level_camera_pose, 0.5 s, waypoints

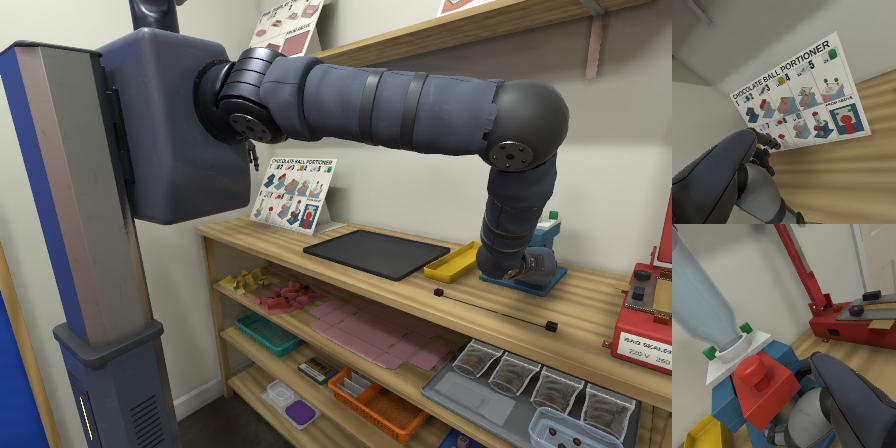R 417 295 738, 16 42 89, 98 0 -18, 47, tips 15 12 124, 23 74 125, 6 74 125, -10 43 56, -22 42 51. L -303 99 1163, 0 100 1, -31 1 -95, 72, tips 15 12 123, 15 -105 123, 6 -44 74, -10 -40 66, -21 -39 60. Base. Camera 348, -1 25 97, 100 4 0
R604574434516542589598500482047t500500500i500500500m500500500r500500500l500500500 L424525541500600501469501405072t500500500i500500500m500500500r500500500l500500500 B500500500

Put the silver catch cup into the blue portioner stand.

R604574435516542589598500482058t500493500i500508500m500508500r500499500 Lt500501499m500500499
